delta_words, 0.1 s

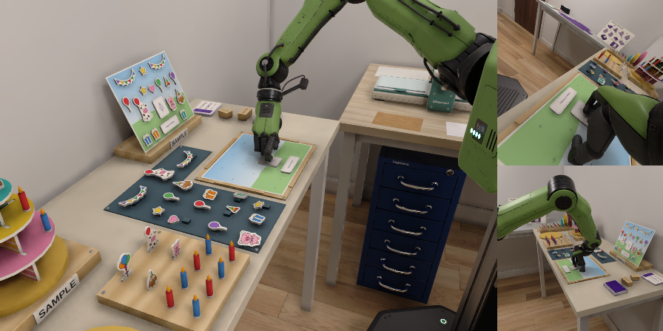R 58 520 929, 7 100 1, -26 3 -96, 29, tips 16 16 107, 16 77 107, 6 44 74, -10 40 66. Base. Camera 522, 0 51 86, 100 1 0

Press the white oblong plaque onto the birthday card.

R right 0 tipaway 0 open 1t500500501i500501502m500500500r500500500 B500500500
